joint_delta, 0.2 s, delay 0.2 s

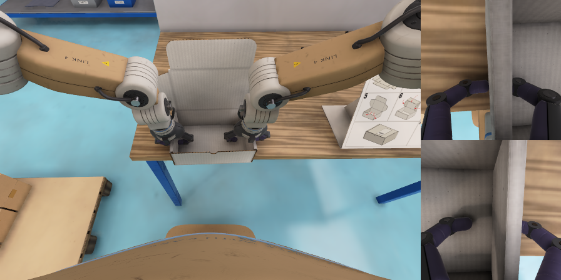R joints 98 2 -124 91 -57 -10 -92, 430 -115 4, 27 -3 -96, 1 -100 4, 49, tips 0 -33 130, 0 33 132. L joints 95 9 -120 95 -56 -11 -93, 416 114 0, 21 -6 -98, 3 -100 7, 5, tips 0 12 127, 0 -9 126. Torso joints 481. Base. Head 0 57. Camera 90 0 537, 54 0 -84, 0 -100 0

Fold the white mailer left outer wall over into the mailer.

R504527501500521534451476t500512497i500482493 L509456500475453520530501t500502500i500498500 B500500500
